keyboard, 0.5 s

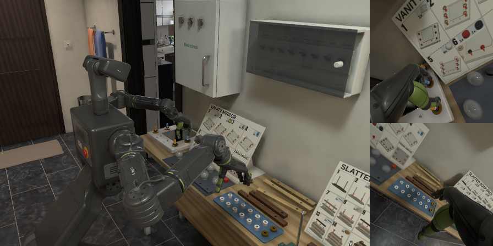R 165 624 923, -1 100 0, 84 1 55, 96, tips 15 -12 123, 21 106 124, 4 106 125, -13 107 122, -28 104 102. L -4 729 1574, 0 100 0, -81 0 -59, 33, tips 15 -14 124, 15 -80 126, 6 -43 73, -10 -40 64, -22 -40 57. Base. Camera 831, 0 38 92, 100 0 0

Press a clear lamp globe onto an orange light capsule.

R> s1 L> a24 f10 s77 q9 ring 0 0 1 little 0 1 1
